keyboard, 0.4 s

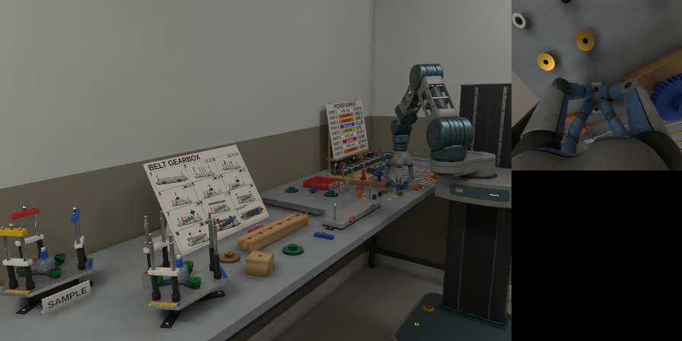R 623 473 1725, 0 100 0, 35 0 94, 17, tips 0 -18 154, 18 0 155, 0 18 155, -18 0 155. Base. Camera 492, -1 22 98, 100 4 0

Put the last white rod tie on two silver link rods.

> r42 x15 thumb 0 -1 1 index 1 0 2 middle 0 1 1 ring 0 0 1
